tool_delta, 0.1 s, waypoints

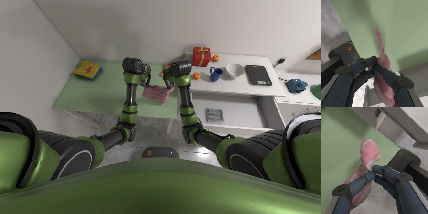R 56 606 449, 0 100 0, 58 1 -81, 0, tips 0 -7 145, 12 3 146, -12 5 147. L -96 606 464, 0 100 0, 54 0 84, 0, tips 0 4 146, 12 -6 147, -12 -1 146. Base. Head 0 64. Camera 1683, 0 90 43, 100 0 0

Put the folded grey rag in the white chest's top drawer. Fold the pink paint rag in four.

R500500500500500500501t500519490i500486493m500484491 L500500501500500500500t500480489i500517492m500512494 B500500500 E504499
